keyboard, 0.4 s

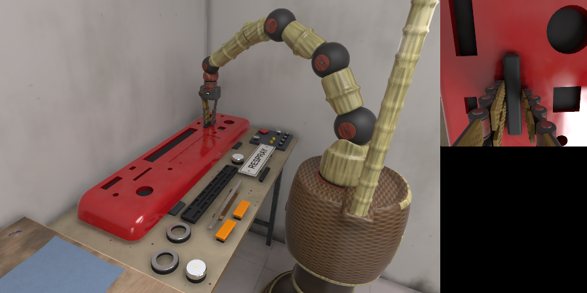R -33 554 1362, 0 100 0, 90 0 -43, 21. Base. Camera 1471, 2 46 89, 100 -3 0

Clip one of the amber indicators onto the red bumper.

> z27
